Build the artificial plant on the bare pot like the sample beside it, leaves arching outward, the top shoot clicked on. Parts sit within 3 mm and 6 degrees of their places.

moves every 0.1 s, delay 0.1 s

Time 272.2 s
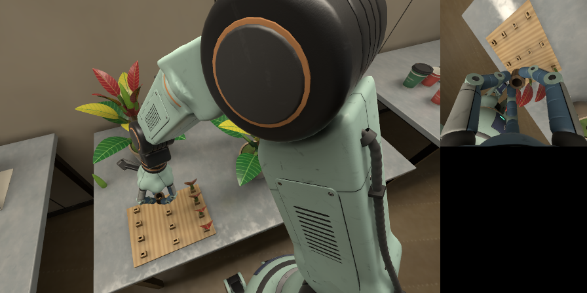C552 R458638313484598485566522572021t500486643i520507645m481507645e515515284 E480553

R550468531
R549468531501502498500m512499495
R551468532502502498500
R551469532
R552469533501501499500
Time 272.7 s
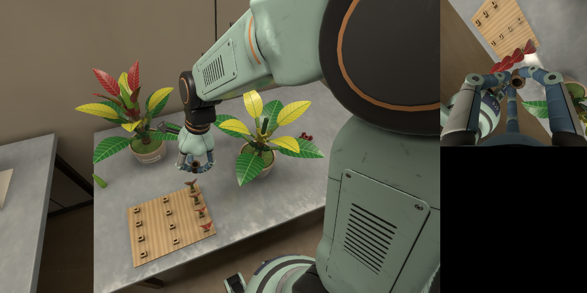C552 R485621329485598488569519570021t500486643i520507645m481507645e532508277 E480553

R550472535
R550475537
R551478540499499499500
R551481542499498499500
R550484543498497500500
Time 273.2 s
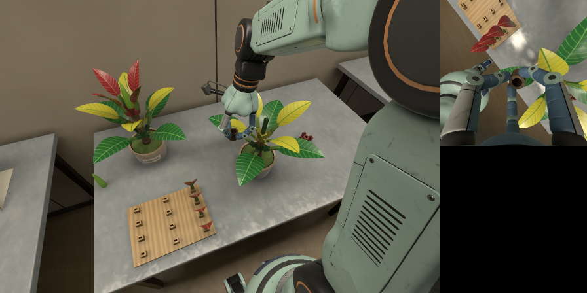C552 R512608349484598487568520570021t500486643i520507645m481507645e538509281 E480553

R550487544498497500500
R548491545498496500500
R545495543497496501500
R537504536497497501500
R528513527498497500500
